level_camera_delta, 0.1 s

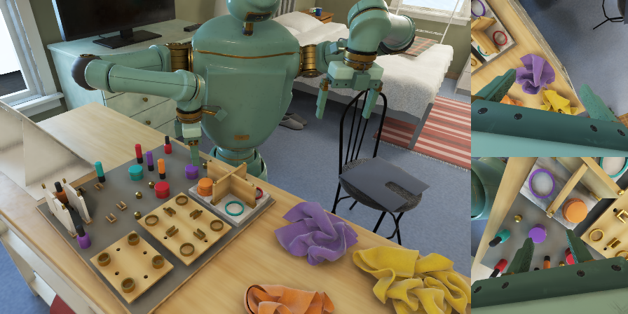R -92 521 730, 7 100 1, 16 0 -99, 56. L 282 341 681, 0 100 0, 99 0 10, 110. Camera 634, 3 58 81, 100 -5 0

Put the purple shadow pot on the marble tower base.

R490515518500504505500 L500500500
